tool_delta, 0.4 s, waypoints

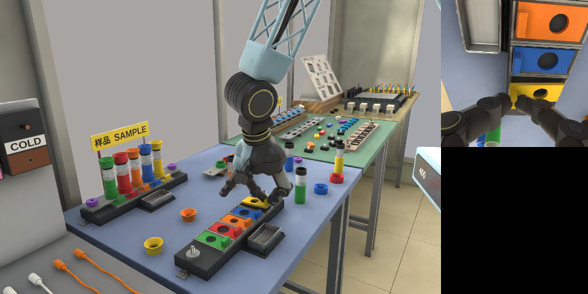R 99 356 694, 16 94 31, -82 -4 57, 1, tips 0 -15 175, 30 109 170, 0 10 177, -30 100 175. Base. Camera 426, -1 31 95, 100 4 0

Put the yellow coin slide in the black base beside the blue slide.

R503503508495500501499t500520491i500501500m500471484r500500500 B500500500
